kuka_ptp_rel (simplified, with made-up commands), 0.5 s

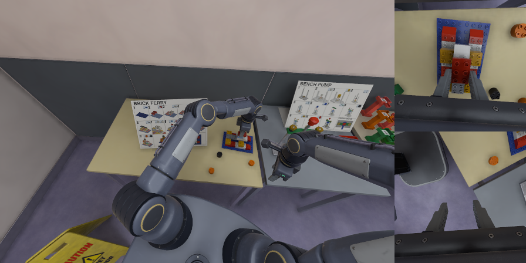R joints -7 18 4 123 -30 47 -49, 360 -182 243, 0 0 -100, 99 -16 0, 46. L joints -12 84 24 40 -46 71 -44, 623 -34 105, 0 0 -100, -99 -15 0, 31. Torso joints 583. Base. Camera 42 25 828, 55 21 -81, 35 -94 0

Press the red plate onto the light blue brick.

R: PTP_REL {A1 0.06, A2 0.21, A3 0.00, A4 -0.31, A5 0.07, A6 0.14, A7 -0.15}
L: PTP_REL {A1 0.11, A2 1.30, A3 -0.23, A4 -1.03, A5 -0.04, A6 -0.48, A7 -0.39}
L: GRIP(20.6)
